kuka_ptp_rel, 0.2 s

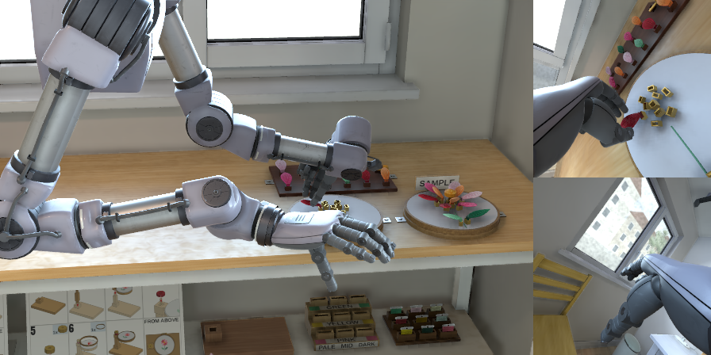R joints -32 2 134 137 29 -134, 406 -236 252, 67 -20 -71, 67 -25 70, 96, tips 15 -12 123, 26 105 124, 5 106 125, -16 106 122, -40 102 103. L joints 15 6 63 -30 -101 89, 382 420 63, -37 -5 -93, 15 -99 -1, 28, tips 15 -24 124, 22 -67 125, 5 -68 126, -12 -41 60, -28 -39 54. Torso joints 652. Base. Camera 237 -1428 930, 2 91 -41, 100 -1 2

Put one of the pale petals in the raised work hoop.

R: PTP_REL {A1 -0.07, A2 -0.04, A3 0.03, A4 -0.02, A5 -0.03, A6 0.00}
L: PTP_REL {A1 -2.18, A2 0.96, A3 6.37, A4 -0.40, A5 -1.63, A6 -4.01}
L: GRIP(31.6)
L: SET_thumb({thumb_x 0.1, thumb_y 2.3, thumb_z 0.0})
L: SET_index({index_x 0.1, index_y -3.7, index_z 0.0})
L: SET_middle({middle_x 0.0, middle_y -3.9, middle_z 0.0})
L: SET_ring({ring_x 0.3, ring_y 0.1, ring_z 3.2})
L: SET_little({little_x 0.3, little_y 0.9, little_z 3.3})
